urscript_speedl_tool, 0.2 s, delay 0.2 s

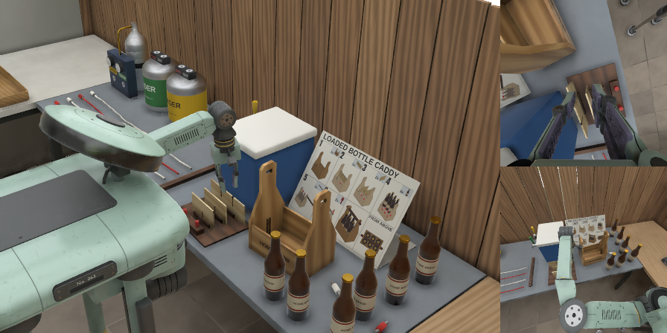R -67 1056 1607, 6 100 3, -95 7 -30, 28. Base. Camera 1261, 0 53 85, 100 0 0

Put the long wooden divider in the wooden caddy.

speedl(in_tool([-0.187, -0.055, 0.125, -0.04, 0.00, -0.54]), a=5)
rq_move(195)
set_base([0.000, 0.000, 0.00])
